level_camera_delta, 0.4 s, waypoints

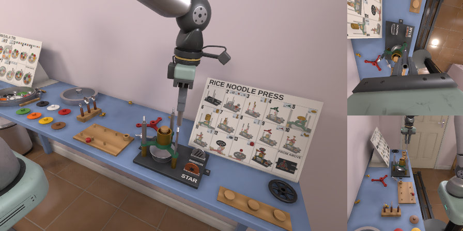R 43 225 436, 0 100 0, -14 0 -99, 15. Base. Camera 490, 5 51 86, 100 -9 0

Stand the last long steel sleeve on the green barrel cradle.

R499563500500500500485
